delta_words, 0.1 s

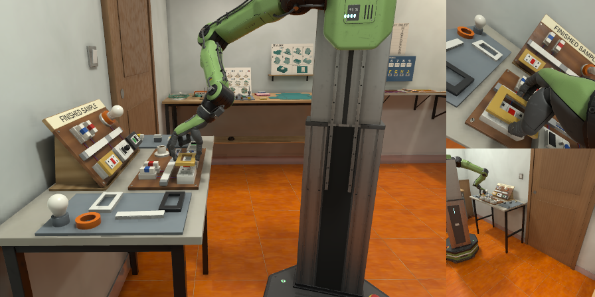R -122 314 979, -5 100 -2, -100 -5 -1, 53, tips 15 11 124, 24 79 126, 7 79 125, -10 43 56. Base. Camera 1200, 0 28 96, 100 1 0

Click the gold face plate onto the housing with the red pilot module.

R left 1 away 1 tipaway 0 close 15t501522497i499489499m500489498r500500500 B500500500
